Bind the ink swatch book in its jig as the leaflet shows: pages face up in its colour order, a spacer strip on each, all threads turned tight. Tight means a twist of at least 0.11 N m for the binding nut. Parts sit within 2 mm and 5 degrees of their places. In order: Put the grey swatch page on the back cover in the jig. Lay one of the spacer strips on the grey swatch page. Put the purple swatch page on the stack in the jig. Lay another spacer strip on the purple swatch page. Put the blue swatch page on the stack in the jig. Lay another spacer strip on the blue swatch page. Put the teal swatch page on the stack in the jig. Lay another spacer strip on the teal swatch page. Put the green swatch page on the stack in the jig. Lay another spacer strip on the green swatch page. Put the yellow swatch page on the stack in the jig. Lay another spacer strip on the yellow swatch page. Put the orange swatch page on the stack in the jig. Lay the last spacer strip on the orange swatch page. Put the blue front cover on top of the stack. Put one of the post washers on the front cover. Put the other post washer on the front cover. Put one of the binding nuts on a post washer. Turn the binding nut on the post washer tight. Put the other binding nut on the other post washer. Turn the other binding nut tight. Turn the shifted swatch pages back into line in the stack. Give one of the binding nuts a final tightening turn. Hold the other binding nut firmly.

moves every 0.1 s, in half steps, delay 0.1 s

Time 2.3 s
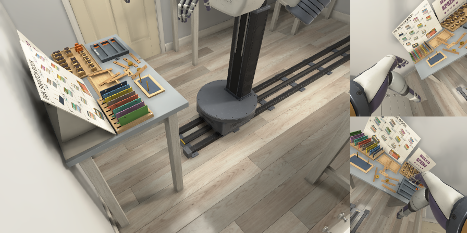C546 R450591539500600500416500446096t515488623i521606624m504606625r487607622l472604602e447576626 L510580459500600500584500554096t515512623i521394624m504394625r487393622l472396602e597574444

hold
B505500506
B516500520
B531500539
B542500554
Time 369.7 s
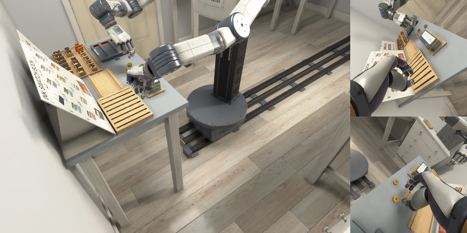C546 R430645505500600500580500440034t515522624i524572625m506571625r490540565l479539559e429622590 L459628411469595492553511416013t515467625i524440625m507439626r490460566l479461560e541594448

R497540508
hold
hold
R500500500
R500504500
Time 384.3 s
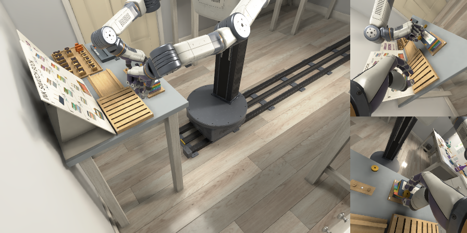C546 R448645467500600500592500540027t515526624i524568625m507568625r490540566l479539560e461589524 L459628411469595492553511416013t515467625i524440625m507439626r490460566l479461560e541594448

Ri500499500m500499500
Rt500504500i500495500m500495500
hold
Ri500495500m500495500
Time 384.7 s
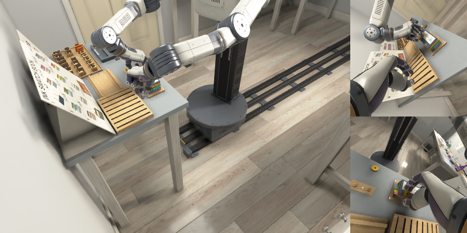C546 R448645467500600500592500540021t515528624i524564625m507564625r490540566l479539560e461589524 L459628411469595492553511416013t515467625i524440625m507439626r490460566l479461560e541594448

Rt500499500i500499500m499500500
Rt501503499i499498499m500498499l500501499
Rt501508498i499497499m500496498r500500497l500500498
R500502500500510500500t501509498l501500497
R500500500500524500500i500496499m500496498r500500497l501500497
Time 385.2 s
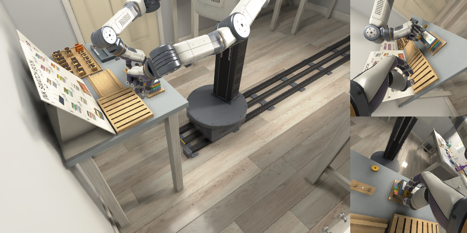C546 R448645467500600500592500539018t515529624i523562625m507563625r490540564l479539558e459590526 L459628411469595492553511416013t515467625i524440625m507439626r490460566l479461560e541594448

R499500503499534498500m499496499r500500497e424506554
R498500501499538498500m499495499r500500497l500500497
R500500500500540500500t501508498r500500497
R502500499500542500500r500500497l500501498
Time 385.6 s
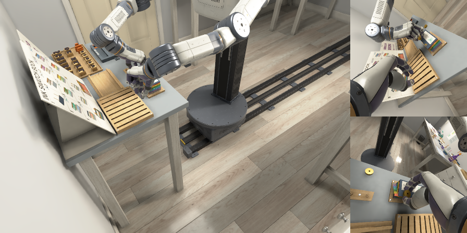C546 R448645467500600500599500517017t515530624i524561625m506563625r491540560l479539555e446591536 L459628411469595492553511416013t515467625i524440625m507439626r490460566l479461560e541594448

R500500500500562500500
R500500500497590499500t501507499r499501498l500501498
R499500503497608499500t501508498e420508618
R501500502497612499500t501509498l500501498
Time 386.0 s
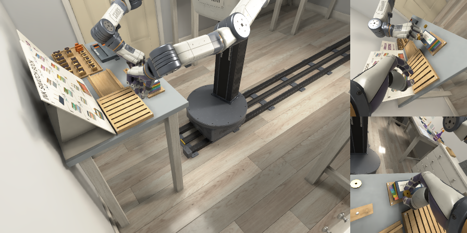C546 R448645467499600500594501467017t515530624i524561625m506563625r490540558l479540552e432594554 L459628411469595492553511416013t515467625i524440625m507439626r490460566l479461560e541594448

R501500502499604498500r500501499e451472590
R502500499499592498500l500501499e467444559
R500500500500584500500t502508498m500495498r500502499
R500500500498578501500e488432523 Le498500501
